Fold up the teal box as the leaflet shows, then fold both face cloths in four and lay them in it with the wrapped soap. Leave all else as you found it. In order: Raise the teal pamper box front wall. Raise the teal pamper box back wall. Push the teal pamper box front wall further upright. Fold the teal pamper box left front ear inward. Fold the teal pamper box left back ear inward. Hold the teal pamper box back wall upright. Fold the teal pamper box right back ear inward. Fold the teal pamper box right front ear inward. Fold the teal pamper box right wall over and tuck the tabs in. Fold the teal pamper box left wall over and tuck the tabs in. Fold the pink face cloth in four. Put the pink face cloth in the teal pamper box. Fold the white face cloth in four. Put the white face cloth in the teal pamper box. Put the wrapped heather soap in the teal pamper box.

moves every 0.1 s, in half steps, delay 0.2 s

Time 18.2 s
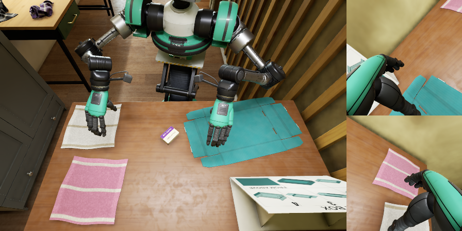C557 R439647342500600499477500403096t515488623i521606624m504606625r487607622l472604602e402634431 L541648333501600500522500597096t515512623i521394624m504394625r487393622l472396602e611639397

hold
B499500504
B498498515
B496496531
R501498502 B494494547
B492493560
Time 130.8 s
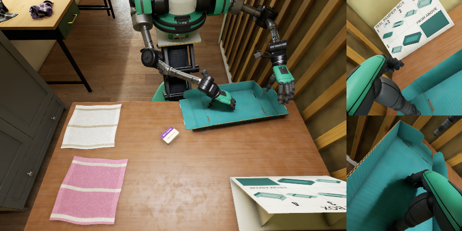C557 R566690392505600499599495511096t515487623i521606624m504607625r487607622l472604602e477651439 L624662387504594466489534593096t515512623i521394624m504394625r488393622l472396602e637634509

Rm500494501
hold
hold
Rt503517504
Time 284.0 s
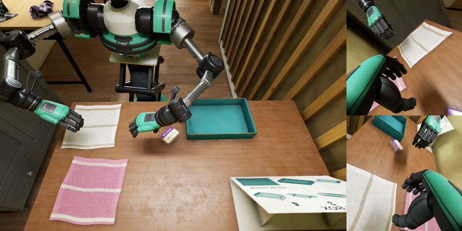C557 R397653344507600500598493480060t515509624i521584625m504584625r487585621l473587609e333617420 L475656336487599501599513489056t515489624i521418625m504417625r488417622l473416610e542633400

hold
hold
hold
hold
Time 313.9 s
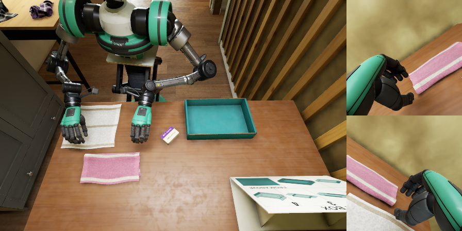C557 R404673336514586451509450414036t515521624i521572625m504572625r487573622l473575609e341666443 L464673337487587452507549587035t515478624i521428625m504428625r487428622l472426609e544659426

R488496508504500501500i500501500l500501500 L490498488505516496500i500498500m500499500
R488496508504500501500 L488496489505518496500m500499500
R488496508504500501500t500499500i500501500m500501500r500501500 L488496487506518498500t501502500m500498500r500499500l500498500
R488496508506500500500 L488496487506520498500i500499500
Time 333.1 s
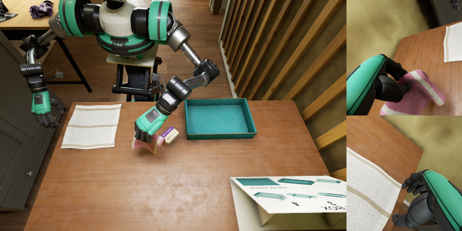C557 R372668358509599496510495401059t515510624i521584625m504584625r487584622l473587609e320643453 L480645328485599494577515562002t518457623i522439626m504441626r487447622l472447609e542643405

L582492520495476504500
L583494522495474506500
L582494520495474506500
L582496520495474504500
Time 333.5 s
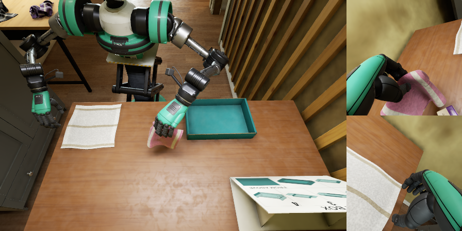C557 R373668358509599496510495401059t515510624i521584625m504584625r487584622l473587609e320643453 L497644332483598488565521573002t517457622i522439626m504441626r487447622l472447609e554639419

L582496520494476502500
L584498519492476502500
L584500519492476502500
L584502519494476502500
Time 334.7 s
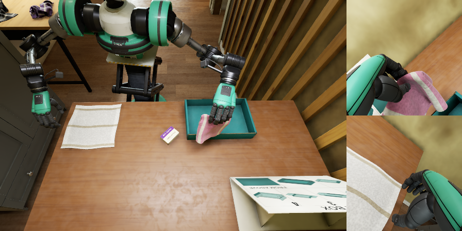C557 R372667358509599496510495401059t515510624i521584625m504584625r487584622l473587609e320643453 L544643342488593466524536590002t516457622i523439627m504440626r487446623l472447609e554654448

L556504511494484502500
L552504511494486502500
L549506510496486499500
L547506510496488499500
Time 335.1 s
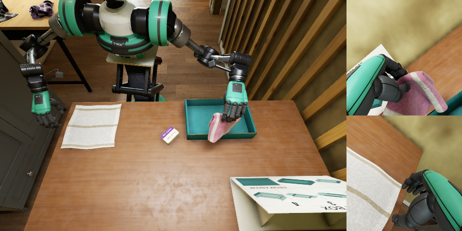C557 R372667358509599496510495401059t515510624i521584625m504584625r487584622l473587609e320643453 L555644345490592461514540591002t516456622i523439627m504439626r487446623l472447609e551658451

L545506509496488501500
L540504508494490502500
L538506509494490502500
L536508507496490501500
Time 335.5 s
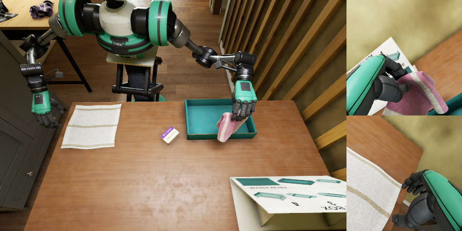C557 R372667358509599496510495401059t515510624i521584625m504584625r487584622l473587609e320643453 L565645347493590457505543590002t515456622i523439627m504439626r487446623l472447609e549660453

L536508507496490501500
L533506506496492499500
L522504503
L509500501498498501500
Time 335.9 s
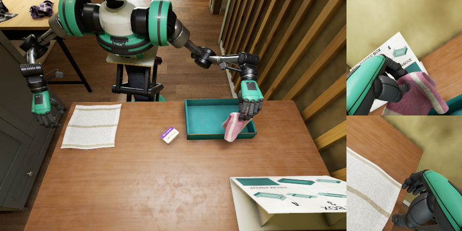C557 R372667358509599496510495401059t515510624i521584625m504584625r487584622l473587609e320643453 L573647348495589454499546589002t515456622i523439627m504439626r487446623l472447609e548662454

hold
L500500500500498500500
hold
hold
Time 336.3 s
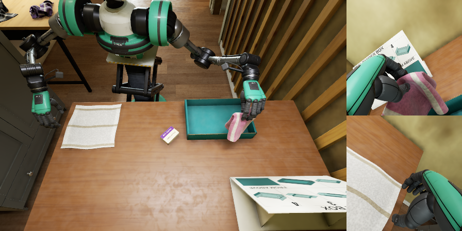C557 R372667358509599496510495401059t515510624i521584625m504584625r487584622l473587609e320643453 L575647348496588453498547588002t515456622i523439627m504439626r487446623l472447609e547662455

L498498501
hold
hold
hold
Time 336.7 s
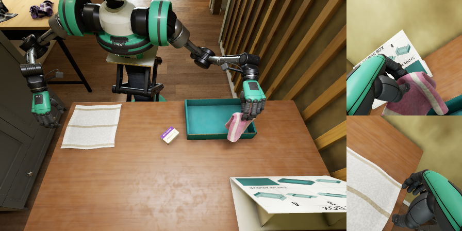C557 R373667358509599496510495401059t515510624i521584625m504584625r487584622l473587609e320643453 L575647348496588453498547588002t515456622i523439627m504439626r487446623l472447609e547662455

hold
hold
hold
hold
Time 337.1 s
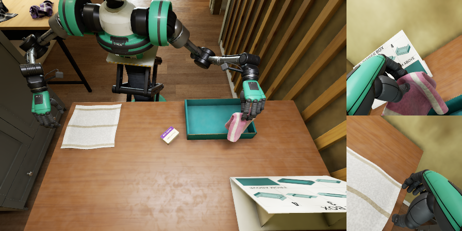C557 R372667358509599496510495401059t515510624i521584625m504584625r487584622l473587609e320643453 L575647348496588453498547588002t515456622i523439627m504439626r487446623l472447609e547662455

hold
hold
hold
hold
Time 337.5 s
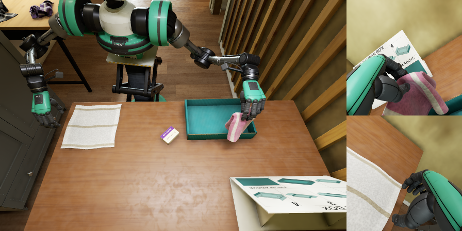C557 R372667358509599496510495401059t515510624i521584625m504584625r487584622l473587609e320643453 L575647348496588453498547588002t515456622i523439627m504439626r487446623l472447609e547662455

hold
hold
hold
hold
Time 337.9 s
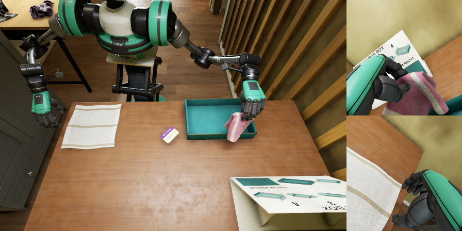C557 R372667358509599496510495401059t515510624i521584625m504584625r487584622l473587609e320643453 L575647348496588453498547588002t515456622i523439627m504439626r487446623l472447609e547662455

hold
hold
hold
L501506497496500501500
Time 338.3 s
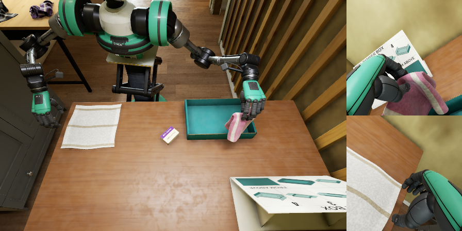C557 R372667358509599496510495401059t515510624i521584625m504584625r487584622l473587609e320643453 L575647348496588453498547588002t515456622i523439627m504439626r487446623l472447609e547662455

L501514496492500501500
L501518496489500499500
L501518496489500499500
L500520494487500500500
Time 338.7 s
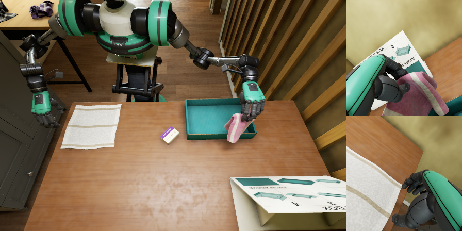C557 R372667358509599496510495401059t515510624i521584625m504584625r487584622l473587609e320643453 L575649348496587450498550587002t515456622i523439627m504439626r487446623l472447609e546663455

L502522493487500500500
L503524495487500500500
L501526496487500500500
L501528496490498501500
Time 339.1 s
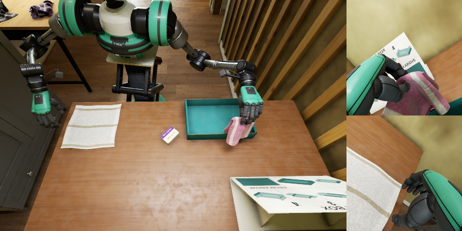C557 R372667358509599496510495401059t515510624i521584625m504584625r487584622l473587609e320643453 L575653346496582443498557582002t515456622i523439627m504439627r487446623l472447609e542667456

L501530496492500501500
L499530498494500500500
L501532502494500500500
L501532508
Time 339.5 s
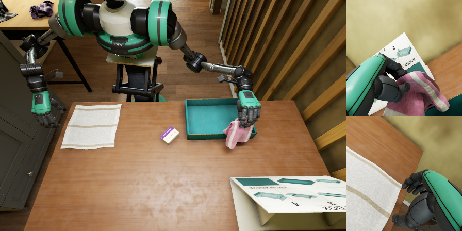C557 R372667358509599496510495401059t515510624i521584625m504584625r487584622l473587609e320643453 L575659345496578438498562578002t515456622i523439627m504439627r487446623l472447609e537671456

L500532515496500501500
L498528521500500500500
L499522530502500499500
L499518536506500500500
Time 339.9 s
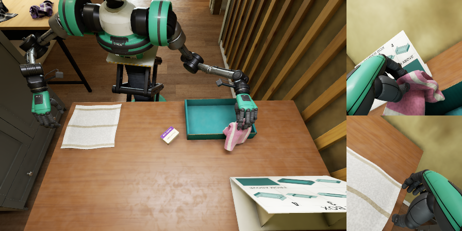C557 R372667358509599496510495401059t515510624i521584625m504584625r487584622l473587609e320643453 L575665347496577436498564577002t515456622i523439627m504439627r487446623l472447609e533674458

L500516538509500501500
L499516536513500500500
L501516535515500500500
L501518535516500499500
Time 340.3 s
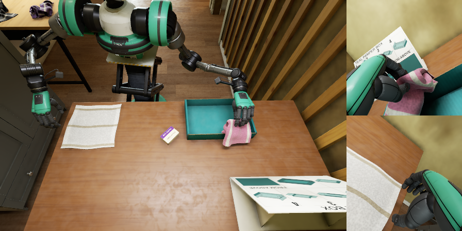C557 R372667358509599496510495401059t515510624i521584625m504584625r487584622l473587609e320643453 L575669354496579439498560580002t515456622i523439627m504439627r487446623l472447609e531674463

L500520534517500501500
L500520532517500501500
L499520530517500501500
L498518528517500501500
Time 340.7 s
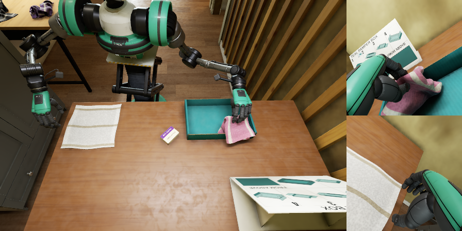C557 R372667358509599496510495401059t515510624i521584625m504584625r487584622l473587609e320643453 L575673361496586449498551586002t515456622i523439627m504439627r487446623l472447609e531673468

L500520525517500501500
L499518523517500501500
L499518523515500500500
L500516521513500500500
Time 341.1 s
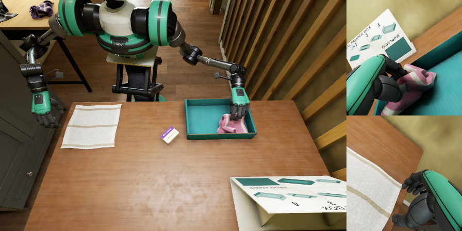C557 R372667358509599496510495401059t515510624i521584625m504584625r487584622l473587609e320643453 L575678367495591459498541591002t515456622i523439626m504439626r487446623l472447609e532671472

L500516521513500500500
L500514519513500500500
L500514519511500501500
L499512517511500501500
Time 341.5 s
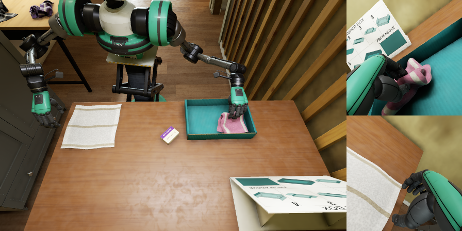C557 R372667358509599496510495401059t515510624i521584625m504584625r487584622l473587609e320643453 L575681372495594468498532595002t515457622i523439626m504439626r487446623l472447609e533670475

L500510515510500499500
L500510513510500499500
L500510513509500501500
L499506509
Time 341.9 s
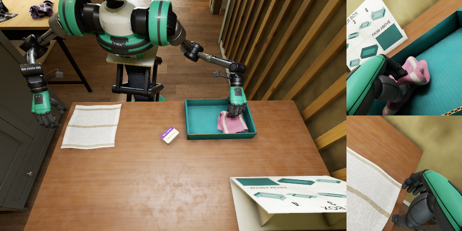C557 R372667358509599496510495401059t515510624i521584625m504584625r487584622l473587609e320643453 L575684375495597474498526597002t515457623i523439626m504439626r487446623l472447609e534668477

L499502504502500499500
hold
hold
hold
